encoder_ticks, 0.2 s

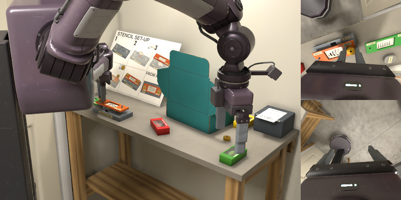R joints -22 136 22 120 -61 31 146, 418 -293 322, 0 0 -100, 0 -100 0, 110. L joints -1 15 62 87 38 -103 94, 199 645 63, 0 0 -100, -24 97 0, 26. Torso joints 908. Base. Camera 91 -1088 753, 17 91 -38, 98 -19 -1
1794,3590,2302,3412,1359,2405,3714,110,2039,2224,2752,3039,2485,875,3114,26,908,0,0,2048

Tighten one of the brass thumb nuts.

1794,3590,2302,3412,1359,2405,3714,110,2052,2204,2791,3056,2350,883,2890,16,908,0,0,2048
